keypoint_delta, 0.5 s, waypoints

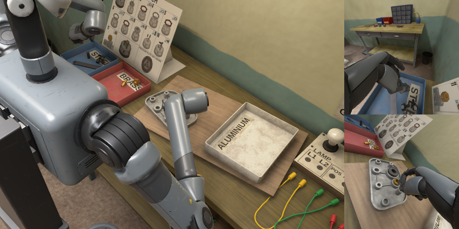R 64 899 881, -5 99 12, 8 -11 99, 0, tips 36 77 95, 30 110 121, 6 40 65, -13 37 59. L -355 853 1270, 8 85 52, 99 1 -16, 35, tips 16 -17 125, 26 -79 127, 6 -58 117, -13 -41 66. Camera 969, 1 72 70, 100 -2 0

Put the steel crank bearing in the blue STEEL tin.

R500500500500501495500499504t500500500i500500500m500500500r500500500 L500500500535500494465500506t501530497i503474497m500515458r500500500
